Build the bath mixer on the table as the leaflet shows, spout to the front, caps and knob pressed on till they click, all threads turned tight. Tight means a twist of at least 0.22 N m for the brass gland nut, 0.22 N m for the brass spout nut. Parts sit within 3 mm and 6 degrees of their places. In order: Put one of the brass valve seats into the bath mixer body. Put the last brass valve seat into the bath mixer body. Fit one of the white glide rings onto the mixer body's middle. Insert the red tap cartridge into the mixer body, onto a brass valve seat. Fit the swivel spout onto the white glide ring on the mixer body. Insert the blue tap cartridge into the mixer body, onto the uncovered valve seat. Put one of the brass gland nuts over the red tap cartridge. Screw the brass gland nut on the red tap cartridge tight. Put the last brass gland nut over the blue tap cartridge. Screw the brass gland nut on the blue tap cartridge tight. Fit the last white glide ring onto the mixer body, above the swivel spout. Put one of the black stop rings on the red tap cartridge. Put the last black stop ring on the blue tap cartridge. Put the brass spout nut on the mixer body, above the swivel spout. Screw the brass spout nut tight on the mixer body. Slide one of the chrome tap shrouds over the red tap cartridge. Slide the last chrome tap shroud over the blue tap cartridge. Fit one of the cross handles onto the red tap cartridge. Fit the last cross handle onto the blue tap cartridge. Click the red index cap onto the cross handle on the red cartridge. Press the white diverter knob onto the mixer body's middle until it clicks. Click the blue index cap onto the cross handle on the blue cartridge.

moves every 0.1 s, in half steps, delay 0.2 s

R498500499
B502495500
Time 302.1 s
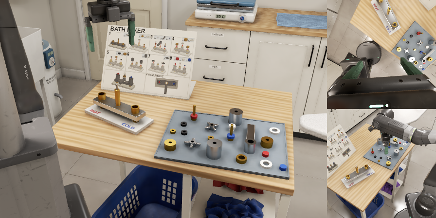C531 R464593488500600500591500542110e424523406

B506483500
B510468500
B514456501
B516452501
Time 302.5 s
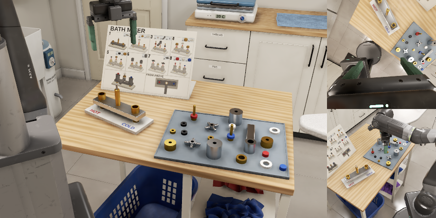C531 R467593491500600500591500542110e426523408

B515456500
B511467500
B505483500
hold
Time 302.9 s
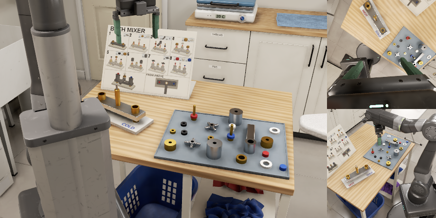C531 R483594507500600500591500542110e441523422

hold
hold
hold
hold
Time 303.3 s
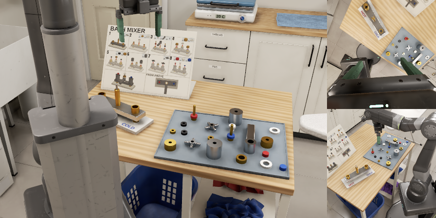C531 R484593507500600500591500542110e444523425

hold
hold
R515518497500508500460
R534538497500518500460
